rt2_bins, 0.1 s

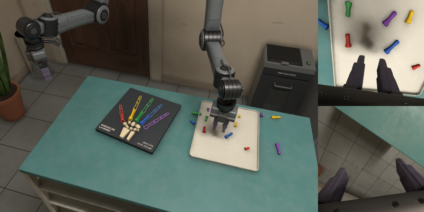R 583 -277 187, 0 1 -100, 52 85 1, 94. L 388 474 73, 0 0 -100, -20 98 0, 27. Base. Camera 1099 608 892, -60 -36 -72, -51 86 0

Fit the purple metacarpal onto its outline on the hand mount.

0 128 128 128 128 128 128 0 122 148 128 129 127 134 182 128 128 128
